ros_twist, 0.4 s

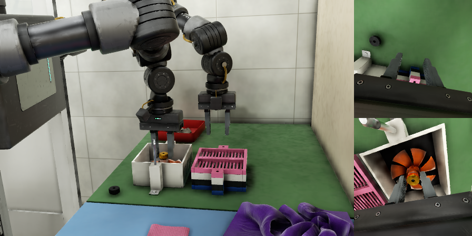R 423 71 65, 0 0 -100, -97 25 0, 31. L 583 206 82, 0 0 -100, 99 -17 0, 46. Base. Camera 501 -851 419, -4 96 -27, 100 3 -5

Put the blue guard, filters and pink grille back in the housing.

right_twist: {linear: {x: 0.026, y: -0.024, z: 0.070}, angular: {x: 0.00, y: 0.00, z: 0.74}}
right_gripper: {position: 0.046}
left_twist: {linear: {x: 0.013, y: -0.107, z: 0.010}, angular: {x: 0.00, y: 0.00, z: 0.00}}
left_gripper: {position: 0.046}
cmd_vel: {linear: {x: 0.000, y: 0.000}, angular: {z: 0.000}}
